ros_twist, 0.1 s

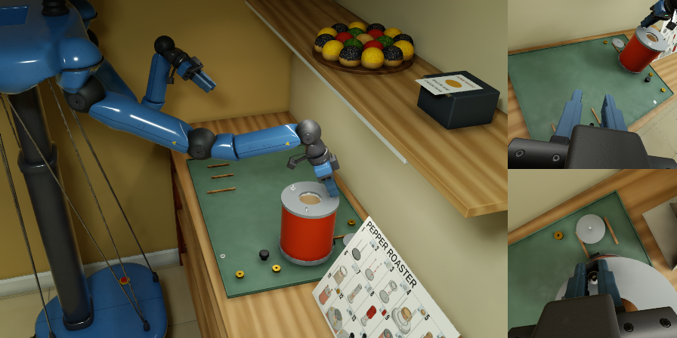R 767 -488 232, 40 -11 -91, -29 -96 -1, 17. L 502 53 374, 61 -58 -54, -62 -78 13, 28. Base. Camera 157 -1654 1156, 24 80 -55, 96 -28 1

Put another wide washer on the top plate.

right_twist: {linear: {x: 0.000, y: 0.000, z: 0.000}, angular: {x: 0.00, y: 0.00, z: 0.00}}
right_gripper: {position: 0.032}
left_twist: {linear: {x: 0.000, y: 0.000, z: 0.000}, angular: {x: 0.00, y: 0.00, z: 0.00}}
left_gripper: {position: 0.028}
cmd_vel: {linear: {x: 0.000, y: 0.000}, angular: {z: 0.00}}
